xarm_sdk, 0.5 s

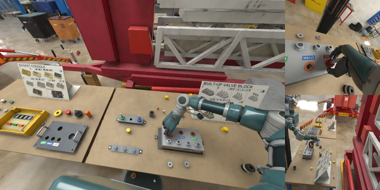R 388 -115 91, -1 0 -100, -86 51 1, 38, tips 15 21 124, 24 73 126, 6 73 125, -10 41 62, -22 40 56. Base. Camera 131 11 699, 64 13 -76, 19 -98 0
arm.set_servo_cartesian([387.7, -114.7, 90.8, 179.7, -0.1, -120.6])
arm.set_gripper_position(333)
arm.move_thumb(14.6, 20.6, 123.9)
arm.move_index(24.1, 73.2, 125.5)
arm.move_middle(6.2, 73.2, 125.1)
arm.move_ring(-10.2, 40.8, 62.0)
arm.move_little(-22.1, 39.9, 56.1)
base.move(0.0, 0.0, 0.0)

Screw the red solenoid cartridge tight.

arm.set_servo_cartesian([387.8, -115.7, 90.6, 180.5, -1.1, -58.7])
arm.set_gripper_position(268)
arm.move_thumb(14.7, 25.7, 123.9)
arm.move_index(24.1, 67.2, 125.6)
arm.move_middle(6.1, 68.1, 125.0)
arm.move_ring(-10.3, 40.6, 65.7)
arm.move_little(-21.1, 38.9, 59.1)
base.move(0.0, -0.1, 0.0)
